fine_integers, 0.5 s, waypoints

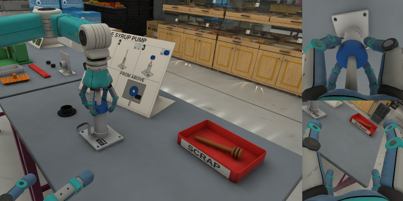R 390 -117 184, 53 80 -30, 72 -60 -34, 126, tips 0 -73 123, 72 0 123, 0 72 123, -72 0 123. L 388 321 112, -1 0 -100, 30 95 -1, 56, tips 0 35 123, 35 0 123, 0 -35 123, -35 0 123. Base. Camera 472 -319 453, 11 89 -45, 99 -10 4
38969,-11714,18435,-19703,-6359,-11856,12610,0,-7254,12322,7237,0,12328,0,7238,12328,-7236,0,12328,38800,32114,11169,-4784,-30951,59,5647,0,3500,12269,3513,0,12292,0,-3487,12315,-3484,0,12327,0,0,0

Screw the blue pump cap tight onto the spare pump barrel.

38969,-11717,18434,-19700,-6362,-11863,12610,0,-7253,12323,7235,0,12329,0,7235,12329,-7235,0,12329,38764,32083,11189,-2121,-31238,61,3380,0,1957,11887,1362,0,11618,0,-1249,11557,-1252,0,11562,1,2,-1
